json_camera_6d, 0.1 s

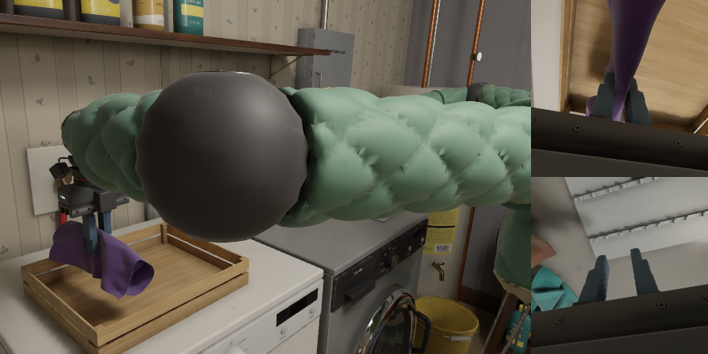R 277 5 1367, -4 97 26, 73 20 -65, 29. L -312 126 742, -3 96 26, 61 -19 77, 14. Base. Camera 449, 4 -97 -26
{"right": {"position": [0.277, 0.005, 1.367], "rotation": [0.678, -0.164, 0.716, 0.734, 0.199, -0.649], "gripper": 0.029}, "left": {"position": [-0.312, 0.126, 0.742], "rotation": [-0.794, -0.181, 0.581, 0.608, -0.194, 0.770], "gripper": 0.014}, "base": [0.000, 0.000, 0.000]}

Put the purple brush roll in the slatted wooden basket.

{"right": {"position": [0.277, 0.005, 1.367], "rotation": [0.678, -0.163, 0.717, 0.734, 0.199, -0.649], "gripper": 0.029}, "left": {"position": [-0.315, 0.142, 0.743], "rotation": [-0.778, -0.190, 0.599, 0.628, -0.186, 0.756], "gripper": 0.012}, "base": [0.000, 0.000, 0.000]}
